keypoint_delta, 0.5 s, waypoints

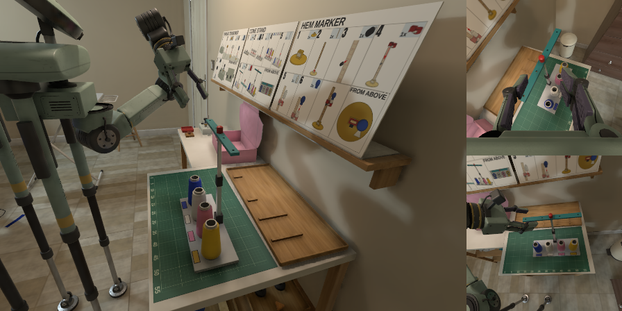R -108 131 659, 54 73 -43, -72 13 -68, 60. Base. Camera 549, 2 43 90, 100 -4 0

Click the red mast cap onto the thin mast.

done
